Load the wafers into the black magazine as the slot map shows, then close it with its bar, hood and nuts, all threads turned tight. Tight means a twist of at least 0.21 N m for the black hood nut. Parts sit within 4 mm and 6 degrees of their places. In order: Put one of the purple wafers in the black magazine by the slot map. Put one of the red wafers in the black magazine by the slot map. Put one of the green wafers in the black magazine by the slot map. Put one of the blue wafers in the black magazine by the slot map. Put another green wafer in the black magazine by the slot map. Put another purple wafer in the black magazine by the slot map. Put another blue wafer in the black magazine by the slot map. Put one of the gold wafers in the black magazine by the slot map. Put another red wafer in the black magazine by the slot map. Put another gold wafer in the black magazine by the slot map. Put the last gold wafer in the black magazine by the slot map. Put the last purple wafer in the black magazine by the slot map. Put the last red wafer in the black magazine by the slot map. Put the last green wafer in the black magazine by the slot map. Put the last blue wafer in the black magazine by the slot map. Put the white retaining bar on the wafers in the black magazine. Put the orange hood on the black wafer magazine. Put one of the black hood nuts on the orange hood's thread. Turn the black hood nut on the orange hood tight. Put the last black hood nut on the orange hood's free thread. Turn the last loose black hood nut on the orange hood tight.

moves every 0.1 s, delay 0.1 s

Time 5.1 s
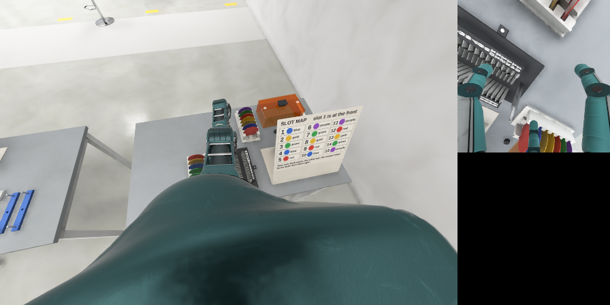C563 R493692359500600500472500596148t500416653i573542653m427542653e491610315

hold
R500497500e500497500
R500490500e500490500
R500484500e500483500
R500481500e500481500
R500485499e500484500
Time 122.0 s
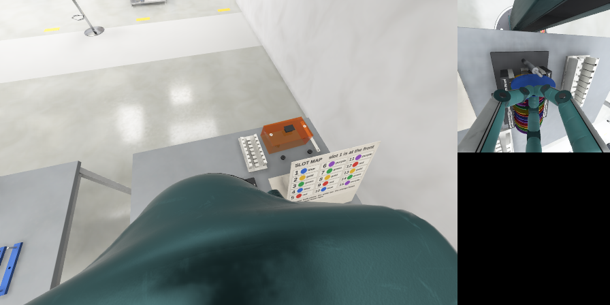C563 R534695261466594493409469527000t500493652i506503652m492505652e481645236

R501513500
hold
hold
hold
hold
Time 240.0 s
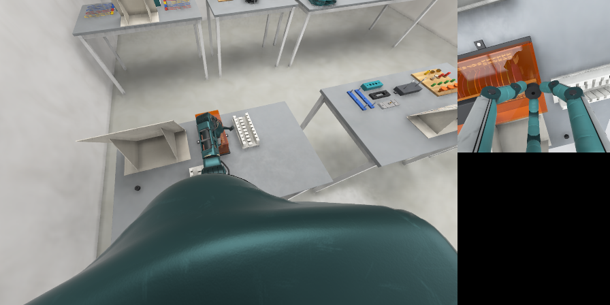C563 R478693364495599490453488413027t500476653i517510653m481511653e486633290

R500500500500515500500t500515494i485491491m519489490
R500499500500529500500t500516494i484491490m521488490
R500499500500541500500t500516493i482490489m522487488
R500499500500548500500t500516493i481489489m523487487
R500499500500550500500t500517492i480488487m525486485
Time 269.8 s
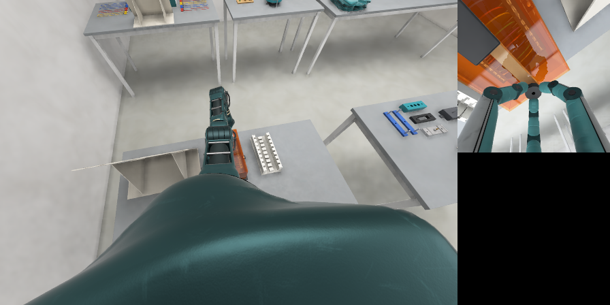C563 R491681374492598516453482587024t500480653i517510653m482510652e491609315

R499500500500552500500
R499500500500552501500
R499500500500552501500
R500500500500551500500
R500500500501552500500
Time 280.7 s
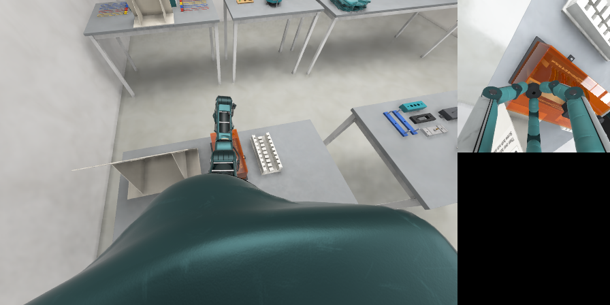C563 R491681375505599484529483406026t500478653i518511652m482510653e494625301

R500497499500480501500t500499500i502501500m498501500
R500496499501466501500t500498500i502501500m498501500
R499497499501454500500t500495499i505503500m495503500
R499498499500449500500t500494499
R499499499500448500500t500496499
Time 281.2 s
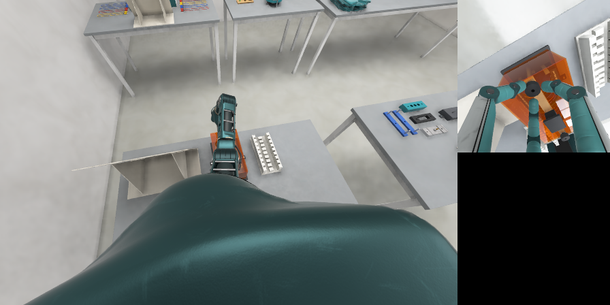C563 R491680374514599491581484444036t500473652i522513652m478513653e496623304

R500500500500448501500i502501500
R500500500499448501500
R501500500500449500500
R500500499500448500500
R500500499500448500500
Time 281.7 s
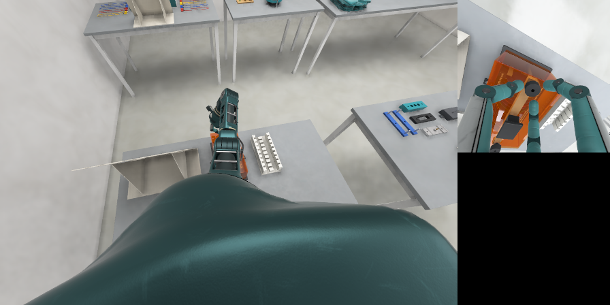C563 R491680374515599506592484535039t500472652i524514652m476514653e496615311

R500499500500449500500
R500499499499449500500
R501499499499448500500
R501500500500448500500
R500500500500449500500
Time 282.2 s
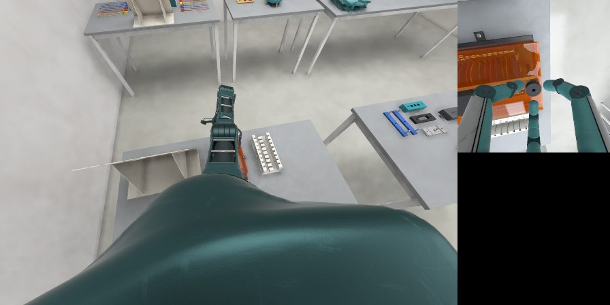C563 R491680374503599516524484596040t500471652i524514652m476514653e494606317

R500500500500448499500
R500499500500448499500
R500499500500448500500
R500500500500448500500
R500501501500448499500
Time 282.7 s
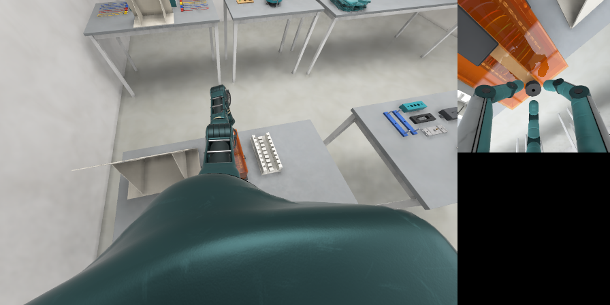C563 R491680374489599512435483574040t500471652i524514652m476514653e490609315

R500500501500448499500
R500500501500448500500
R500500500500448500500
R500500500501448500500
R500500500501448500500
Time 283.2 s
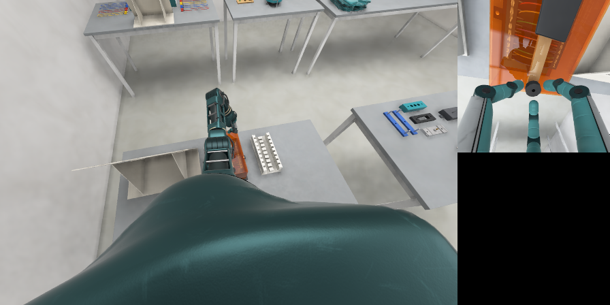C563 R491680375484599498402483488040t500471652i524514652m476514653e489619308

R499501500500448500500
R499501501500449499500
R500501501500449500500
R500502501500450501500
R500503500500459501500
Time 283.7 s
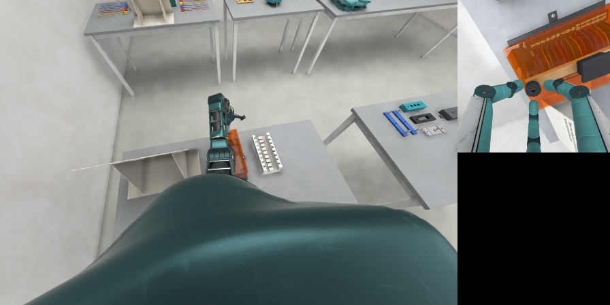C563 R491681375492599485453483413040t500471652i524514652m476514653e491624302

R500503500500470500500
R500502500500484500500
hold
hold
Rt500502500i498499500m504498499
Rt500504500i496498500m506497499
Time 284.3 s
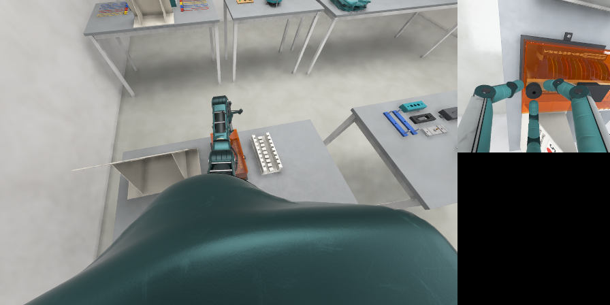C563 R491681375496599483479483404040t500472652i524514652m476514653e492625301

hold
Rt500504500i496498500m504497500
Rt500504500i496498500m501499500
Ri496498500m499500500
Rt500504501i496498501
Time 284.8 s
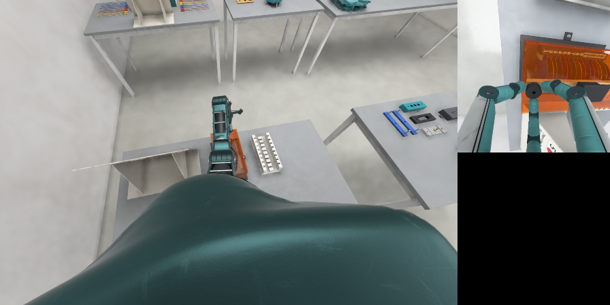C563 R491681375496599483479483404028t500477652i519511652m481511653e492625301

Rt500504501i500500501
Rt500501499i497498498m504498498
Rt500505497i491495495m510494496
Rt500508495i487493493m513492494
Rt500506497i491495495m509495496
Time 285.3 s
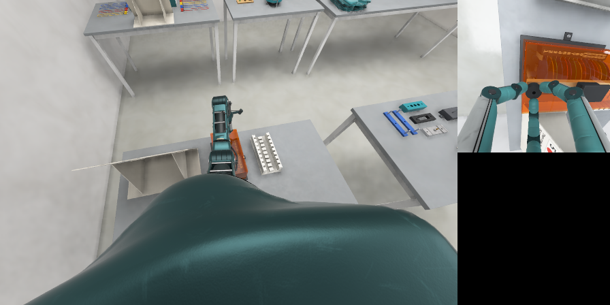C563 R491681375496599483479483404024t500480652i517510652m482510652e492625301

R500500500500502500500
R501500499500511500500
R501500499500522500500m508496497
R501500499500535500500
R501500498499546500500
R501500498499551500500
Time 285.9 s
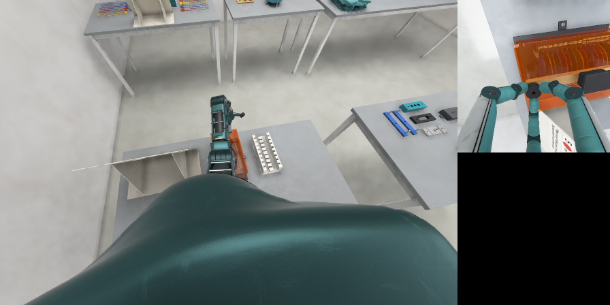C563 R491681374491599485450483415024t500479652i517510652m482510652e492624302

R501500498500552500500t500508497i490493496m510494496
R500500498500552499500t500509496i489492494m512493494
R500500498499551499500i488492494
R499500498499552500500i488492493
R499500499500552500500i488492493
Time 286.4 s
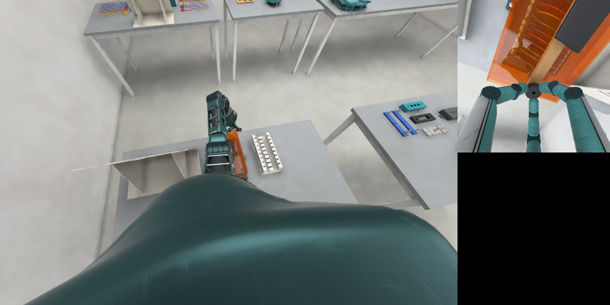C563 R491681374482598499402482492024t500480651i517510652m482510652e489619308

R499500499500552500500i488492493
R499500499499552500500i488492494
R499500499499552500500i488492494
R499500499500551500500i488492494
R499500500500551501500i488491494
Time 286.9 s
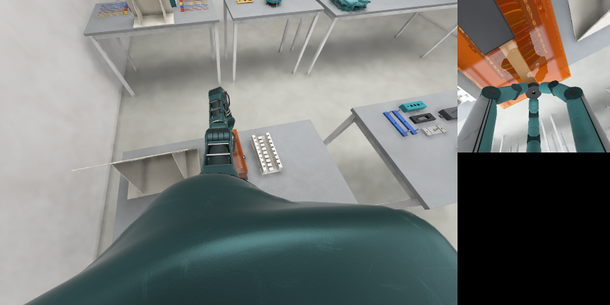C563 R491682374491598515445482582023t500480651i517510652m482510652e491609315

R499500500500552501500i488491494
R499500500500552500500i488491494
R499500500500552500500i488491494
R499500501500552501500i488491493
R499500501500552501500i488491493
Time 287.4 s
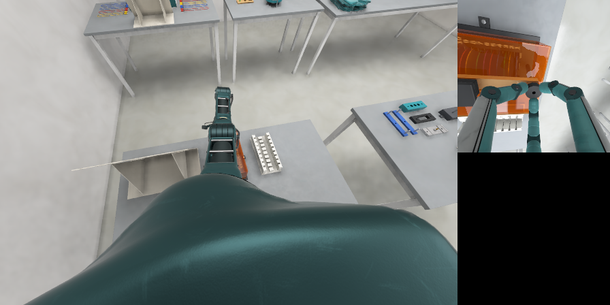C563 R491682374507598517536482592023t500480651i517510652m482510652e494609316

R500500501500552501500i489491493
R500500501500552501500i489491494
R500500501500552500500i489491494
R500500501500552500500i489491494
R501500501501551500500i489490494m511493495
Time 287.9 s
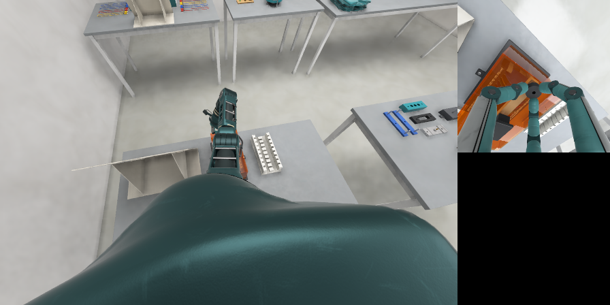C563 R491682374517598504596482522023t500480651i517510652m483510651e496617310

R501500501501552500500i489490494
R501500501500552500500i489490494
R501500501500552500500i489490494
R501500500501551500500i489490493
R502500500501550500500i489490493
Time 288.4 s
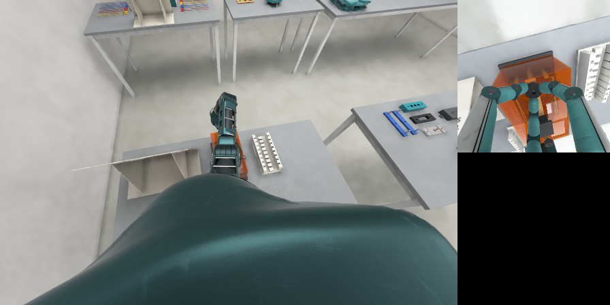C563 R491682375513598488573482434023t500480651i517510652m483510652e495623303

R501500500501541500500i489490494
R501500500500529500500i489490494
R501500500500516500500t500508497i491491495m509495496
Rt500506498i493492496m506496498
Ri493492496
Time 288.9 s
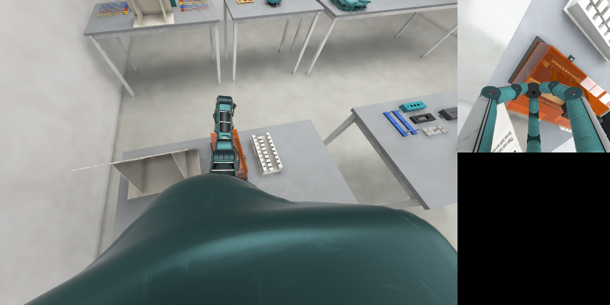C563 R491682375504599483527483405024t500480651i517510652m482510652e494625302

Ri493492496m507496497
Rt500505498i495494497m505497498
R500501499500499500500t500502499i498498499m502499499
R500500499500496500500t500499500i501500500m499500500
R500498499500488500500m499501500
R500497499501478500500t500498500i501501500m498501500
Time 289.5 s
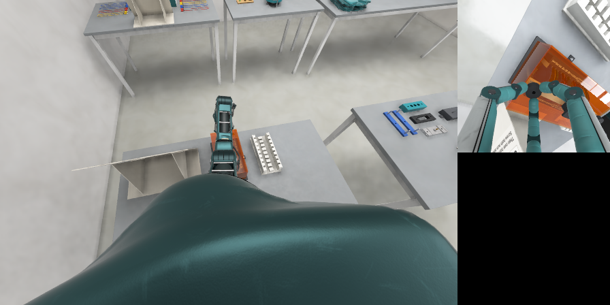C563 R491682375505599484529483406026t500479652i518510652m481511652e494625301

R500496499501464500500t500498500i502501500m498501500
R499497499500452501500t500495500i506503500m495503500
R499498500500446501500t500495500
R499500500500445500500t500495500
R500500499500445500500t500498500
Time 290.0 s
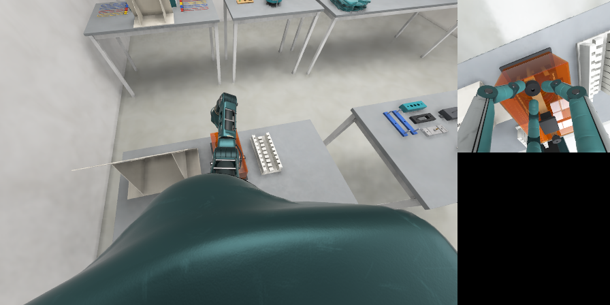C563 R491680374515599493588484456037t500473652i523513652m477514652e496621305

R500499499500445501500i501501500
R500499499500445501500t500501500
R500500500500446500500
R500500500500446500500
R500500499499445500500
